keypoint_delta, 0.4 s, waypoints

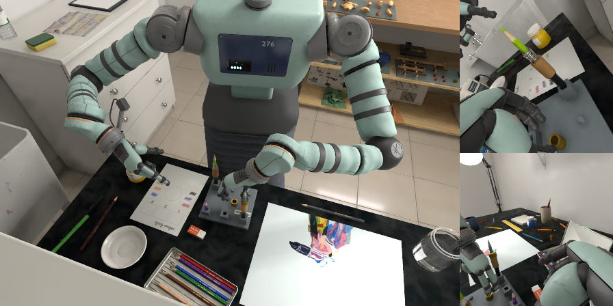R -161 535 422, 74 64 22, 28 0 -96, 61, tips 13 -11 103, 13 89 104, 5 36 62. L 14 653 417, 0 100 0, 100 0 10, 29, tips 13 -18 105, 20 -60 106, 5 -60 105. Base. Camera 1457, 0 75 66, 100 0 0

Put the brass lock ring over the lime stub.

R500500500499500504502500495t500500500i500500500m500500499 L500505499496499500505499501t500498500i500501500m500501500 B500500500
